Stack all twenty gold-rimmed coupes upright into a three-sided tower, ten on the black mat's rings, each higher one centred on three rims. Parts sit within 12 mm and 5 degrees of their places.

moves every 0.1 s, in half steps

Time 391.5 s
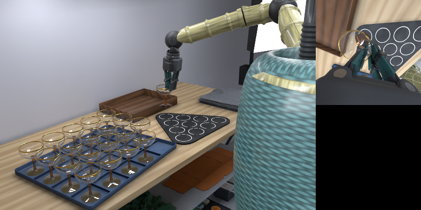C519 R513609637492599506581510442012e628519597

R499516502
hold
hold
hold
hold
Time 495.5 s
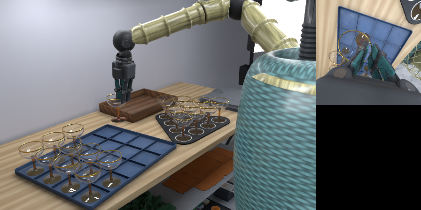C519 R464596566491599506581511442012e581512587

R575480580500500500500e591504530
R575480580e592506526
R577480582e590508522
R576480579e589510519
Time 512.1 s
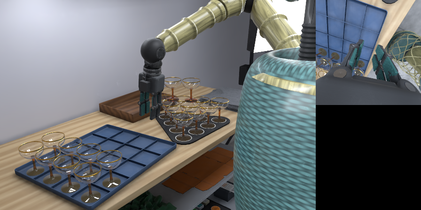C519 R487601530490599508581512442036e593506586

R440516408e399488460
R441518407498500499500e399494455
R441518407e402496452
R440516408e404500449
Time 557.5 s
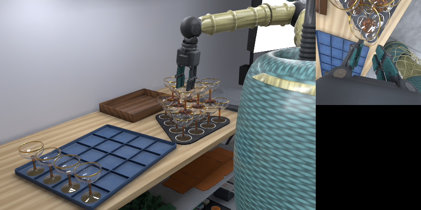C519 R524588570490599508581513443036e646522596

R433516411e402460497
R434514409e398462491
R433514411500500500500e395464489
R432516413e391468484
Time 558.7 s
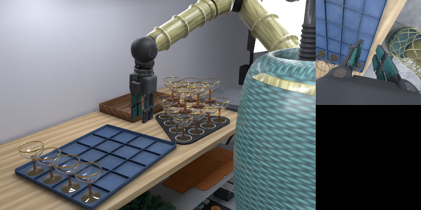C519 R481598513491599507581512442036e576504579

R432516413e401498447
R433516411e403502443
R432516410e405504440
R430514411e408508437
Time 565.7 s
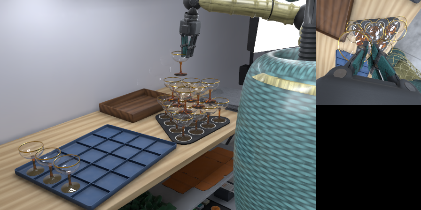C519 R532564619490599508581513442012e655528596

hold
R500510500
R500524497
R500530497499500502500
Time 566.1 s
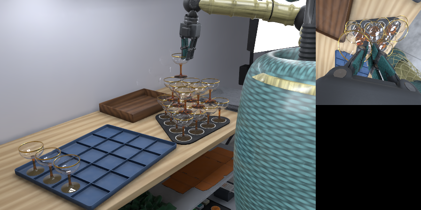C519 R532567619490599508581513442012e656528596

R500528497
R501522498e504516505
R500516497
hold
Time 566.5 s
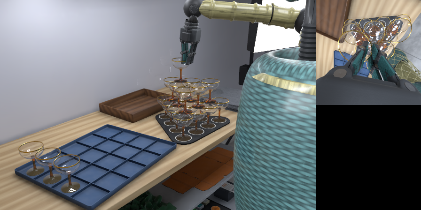C519 R532572619489599507581513442012e656531597

hold
R500500500500500500524
hold
hold
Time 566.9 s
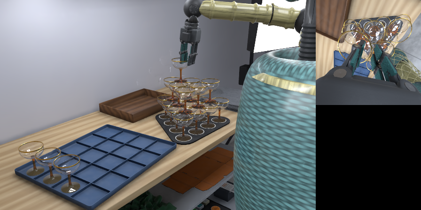C519 R533572619489599507581513442036e657531597

hold
hold
hold
R498478499
R496456495
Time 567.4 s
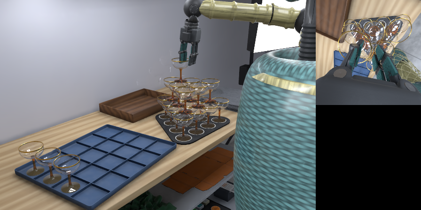C519 R533571619489599507581513442036e656531597

R485436480
R472432460
R452462439e458468497
R440502423e449478503
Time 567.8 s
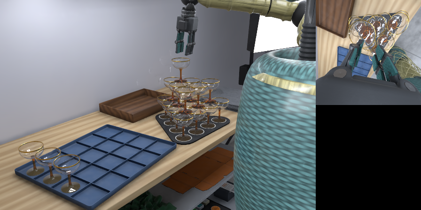C519 R527559611489599508581513442036e651523595

R434528416e446480503
R435532415e442478503
R437532413500500500500e438480500
R435532415e434480500
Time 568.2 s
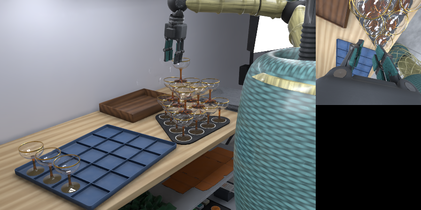C519 R513565593490599508581513442036e639519596

R434534416e430482499
R434534416e426480497
R435534415e423482494
R435532415e420484492
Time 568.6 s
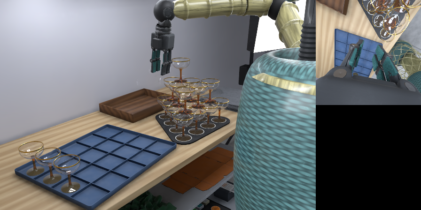C519 R501571578490599508581513442036e623514595

R435534415498500499500e417484490
R434532416e414484486
R434532416e412486482
R435534415e412488479
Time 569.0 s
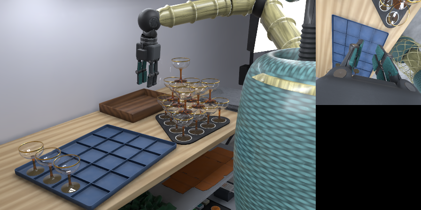C519 R485579558491599508581512442036e604511591

R435532415e411490476
R434532416e410494475
R434532416e408496471
R436532418e408498467
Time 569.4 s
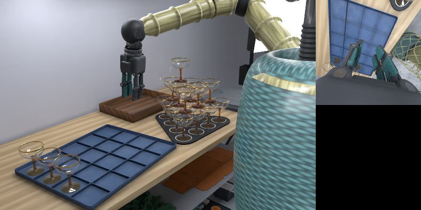C519 R471586540491599507581512442036e584509586

R434532416e409500462
R436534418e409504460
R434534416e408506457
R434532416e410508454
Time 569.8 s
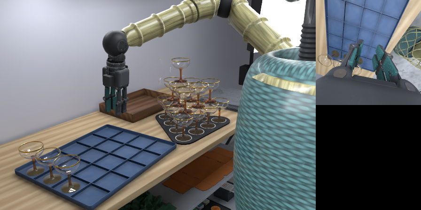C519 R457594522491599507581512442036e564509577

R436532418e413512450
R436532418e415514447
R434532416e416516443
R434532416497500500500e418518439
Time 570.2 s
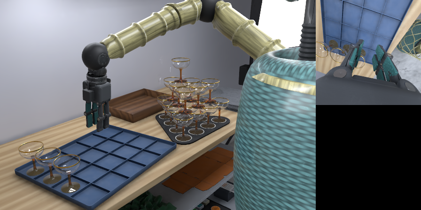C519 R443601504491599507581512442036e545512565

R436534418e421524439
R440534423e425526440
R449538434e437526448
R460538449e451524458
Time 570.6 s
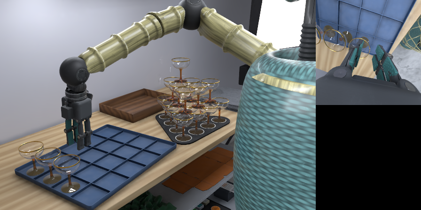C519 R431608487492599506581510442036e529517552

R475534470e467522474
R488526486e481518489
R495514497
hold
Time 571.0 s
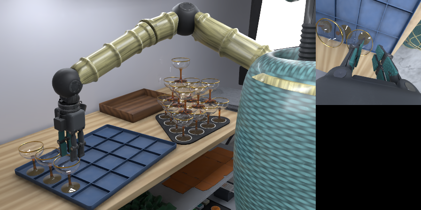C519 R427614483491599506581511442036e524521548

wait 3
R500500500
hold
R502500501
hold
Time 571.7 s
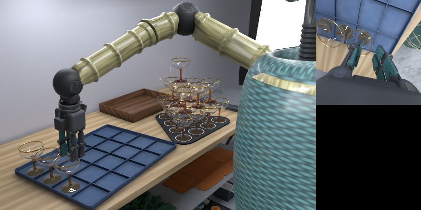C519 R427614483491599506581511442036e524521549

hold
hold
R500512500
R500528500
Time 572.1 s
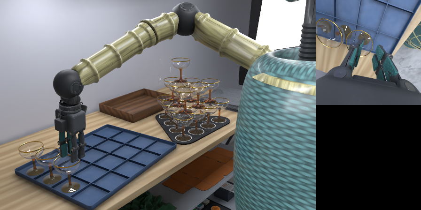C519 R428616483491599506581511442036e524521549

R500540500501500498500
R500540500e488522499
R500534500e492520501
R500524500e494512501
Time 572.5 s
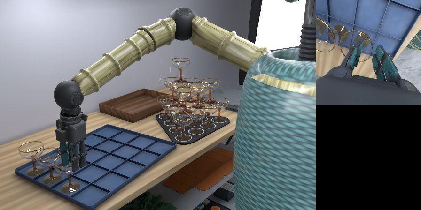C519 R427624483492599507581511442036e522525548

R500510500e497504500
Re499502502
hold
R500500500502500501464
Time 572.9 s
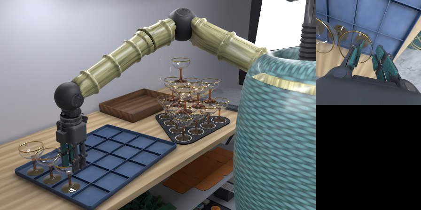C519 R427625483491599507581511442036e521525548

hold
R501500498500500500500
hold
hold
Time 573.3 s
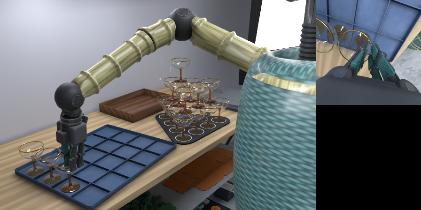C519 R427625483491599507581511442012e521525548

hold
hold
hold
R500482500
R500460500
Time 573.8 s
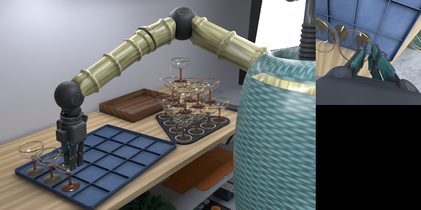C519 R427624483491599507581511442012e522525548

R502430501e519470504
R508410506e529462508
R524404525e545454522
R543412543e561452538
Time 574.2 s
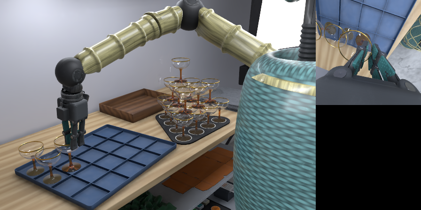C519 R431604487491599507581511442012e528516550

R559430562e575458553
R571446573e582466561
R574454575e587472564
R574456575e588476560
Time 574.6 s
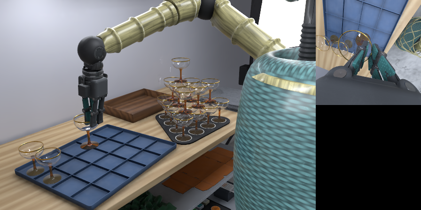C519 R446592502490599507581512442012e545509563

R574456575e593478556
R576458576e595482553
R576456576e596486551
R574456575e598488548
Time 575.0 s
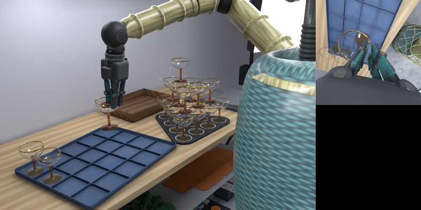C519 R462583518490599507581512442012e565505574

R574456575e599492543
R574458575500500500500e601496540
R574456575e601498537
R575456578e600502532
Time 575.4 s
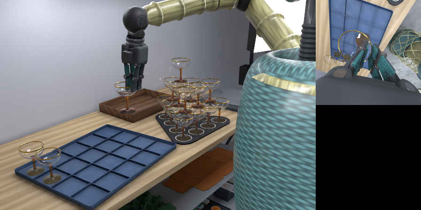C519 R477574534490599506581512442012e587504583

R574456575e600504529
R574458575503500500500e597508525
R574456575e598510521
R574458575e596514517
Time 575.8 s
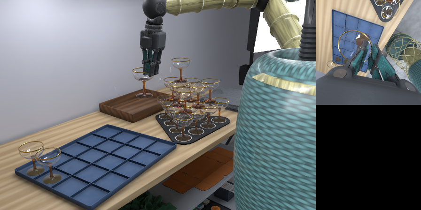C519 R493565550490599507581513442012e609506589

R573456577e594516516
R573456577e591518513
R574456575e589520509
R574456575e585522504
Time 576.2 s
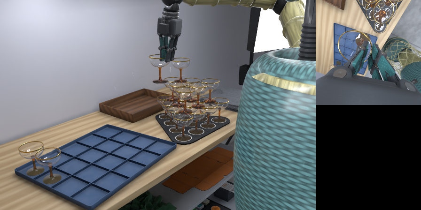C519 R509555566490599507581513442012e629510592

R574456575e581524503
R572456575e578524501
R572456575e572524499
R573456574e567526499
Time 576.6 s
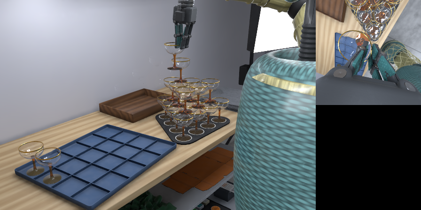C519 R525546583490599507581513442012e646515592

R574454575
R573456577502500501500
R573462577
R573472577e551532497
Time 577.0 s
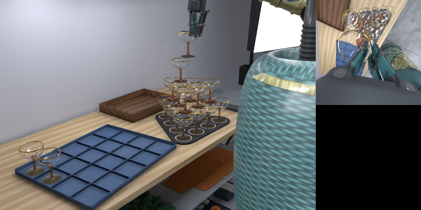C519 R541537599489599507580514442012e659520591

R572500575e550544501
R568532570
R549570549
R528592527
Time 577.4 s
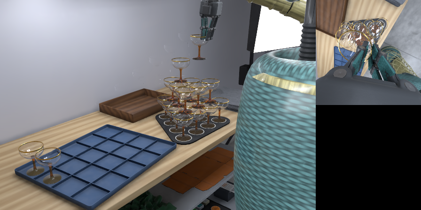C519 R554547612489599508580514442012e670530591

R509592511
R502580501
R501558498e511532505
R498536499
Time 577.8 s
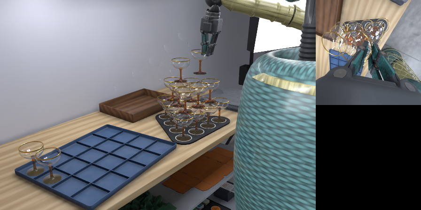C519 R554562613489599508580513442012e675538592

R498518499
hold
hold
hold
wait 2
